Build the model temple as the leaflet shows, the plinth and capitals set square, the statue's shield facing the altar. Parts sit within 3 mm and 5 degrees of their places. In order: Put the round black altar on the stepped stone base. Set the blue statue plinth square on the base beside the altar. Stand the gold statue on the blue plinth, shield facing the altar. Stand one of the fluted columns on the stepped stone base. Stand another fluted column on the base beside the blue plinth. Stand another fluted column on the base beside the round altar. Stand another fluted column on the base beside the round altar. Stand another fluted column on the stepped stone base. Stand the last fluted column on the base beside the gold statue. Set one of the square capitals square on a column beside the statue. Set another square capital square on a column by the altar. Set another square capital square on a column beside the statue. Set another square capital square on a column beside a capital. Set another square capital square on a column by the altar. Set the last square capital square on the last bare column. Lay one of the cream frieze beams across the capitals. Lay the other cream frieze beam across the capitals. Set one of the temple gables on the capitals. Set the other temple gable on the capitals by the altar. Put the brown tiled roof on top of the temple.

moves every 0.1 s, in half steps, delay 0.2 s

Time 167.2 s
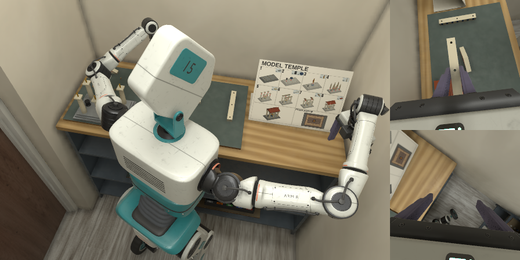C552 R640730404509600502525500403128e605694341 L485750537543590492481501402026e402722501

L384480475
L384492475
L385498474
L387500475
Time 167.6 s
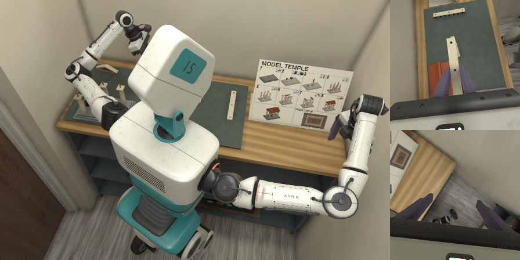C552 R640730404509600502525500403128e605694341 L460740532543590492481500402026e384715490

L387500475e443448416
L386498477e455456420
L386498477e465466426
L387500475e474474435
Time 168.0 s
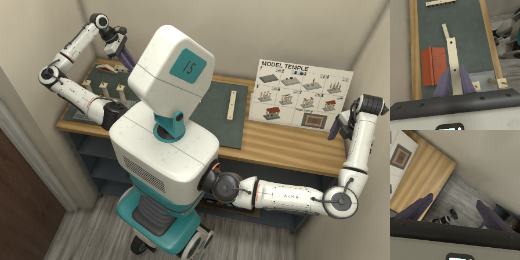C552 R640730404509600502525500403128e605694341 L435740527543590492480500402026e368704472

L391502475
L407512481
L426520484
L453522491
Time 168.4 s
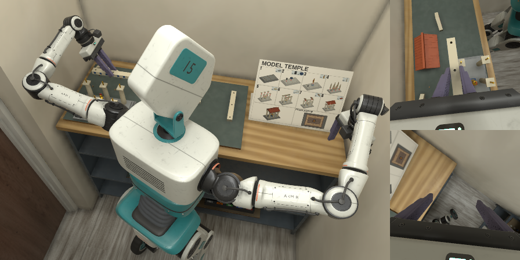C552 R640730404509600502525500403128e605695341 L411740521543590492480500402026e362698457

L476516496
L491508499
L498502499
hold
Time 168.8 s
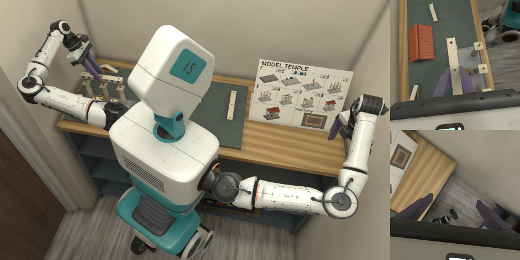C552 R640730404509600502525500403128e605694341 L399745519543590491480500402026e361697451

hold
hold
L500502500
L500506500
L500508500
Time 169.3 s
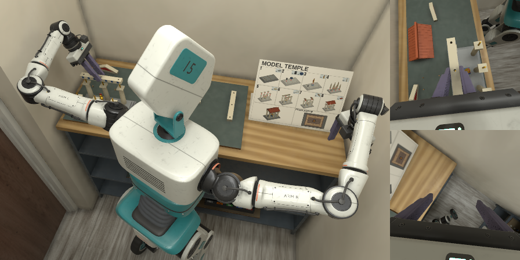C552 R640730404509600502525500403128e605694341 L399745519543590491480500402026e361697451

L500506500
L500506500
L500508500
L500510500
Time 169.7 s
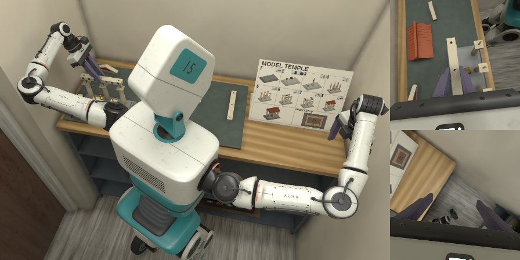C552 R640730404509600502525500403128e605694341 L399747519543590491480500402026e360697451

L500510500
L500510500
L500510500
L500508500
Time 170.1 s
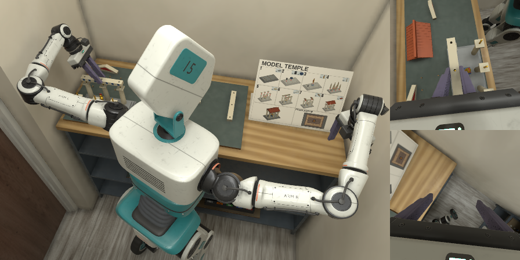C552 R640730404509600502525500403128e605694341 L399749519543590491480500402026e360697451

L500508500
L500510500
L500510500
L500508500
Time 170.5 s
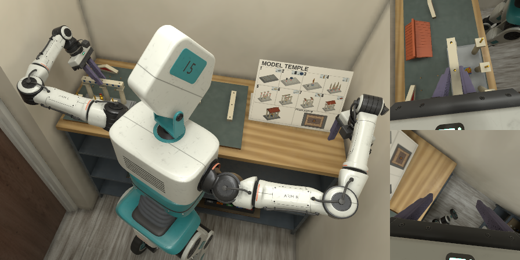C552 R640730404509600502525500403128e605694341 L399751519543590491480500402026e360697451

L500508500
L500510500
L498508499
L498504499
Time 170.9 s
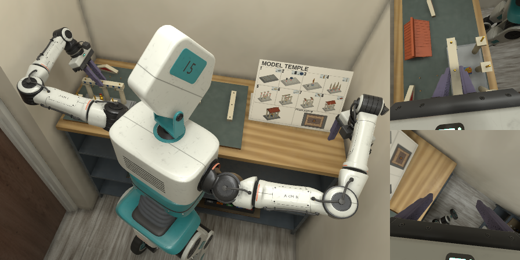C552 R640730404509600502525500403128e605694341 L399753519543590491480500402026e360697451

L500504500
hold
hold
L500500500500500500500
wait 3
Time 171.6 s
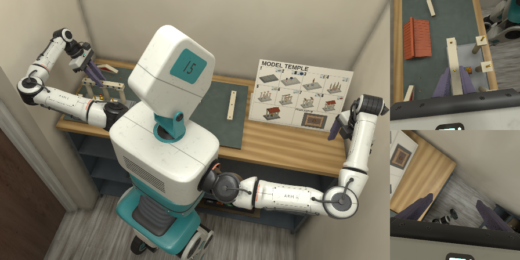C552 R640730404509600502525500403128e605695341 L399754519543590492480500402026e360697450

L500500500500500500510
hold
hold
hold
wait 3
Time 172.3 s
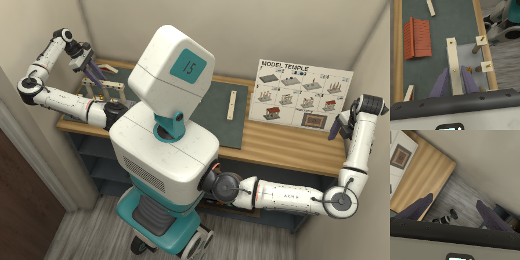C552 R640730404509600502525500403128e605694341 L399754519543590492480500402036e360697450

L500494500
L503482499
L510464499500498500500
L524456499500492500500
L552462498500486500500
L578474499500478500500
